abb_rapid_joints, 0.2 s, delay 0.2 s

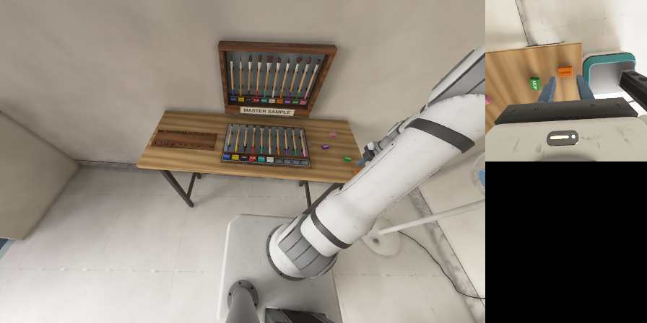R joints 45 31 111 0 39 45, 410 -349 38, 0 1 -100, -100 1 0, 41. Torso joints 448. Base. Camera -6 155 655, 55 4 -83, 8 -100 0
MoveAbsJ [45.1,31.0,111.0,0.4,38.5,45.3], vmax, fine, tool0;
g_MoveTo 40.7;
Set_torso [448.3];
Set_base [0.0,0.0,0.0];

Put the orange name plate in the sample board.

MoveAbsJ [45.1,31.8,110.9,-0.1,37.7,46.2], vmax, fine, tool0;
Set_base [0.1,0.0,0.0];
